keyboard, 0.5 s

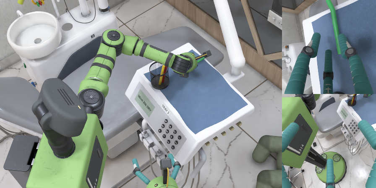R -75 1025 522, -27 37 89, 88 -28 38, 102. L 84 1379 1208, 23 70 68, 71 36 -61, 36. Camera 2446, -8 80 60, 99 10 0

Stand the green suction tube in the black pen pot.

L> a3 f13 w2
